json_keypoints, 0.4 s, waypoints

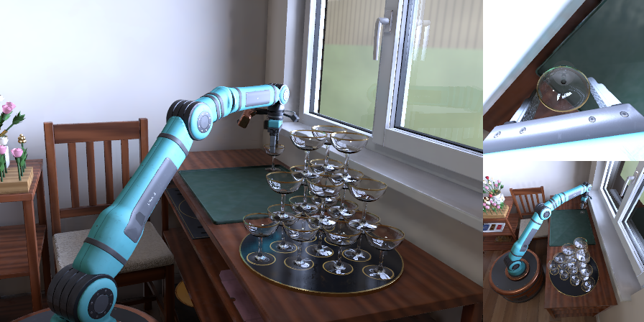R 362 934 866, -1 0 -100, 8 -100 0, 89. Base. Camera 743 -934 1295, -26 93 -25, 96 28 3
{"arm": {"points": [362.9, 934.0, 985.7, 358.0, 988.6, 865.8, 366.3, 879.8, 865.6]}, "base": [0.0, 0.0, 0.000]}

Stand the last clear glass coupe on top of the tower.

{"arm": {"points": [403.6, 827.0, 1091.9, 402.7, 878.6, 972.0, 403.9, 775.5, 971.9]}}
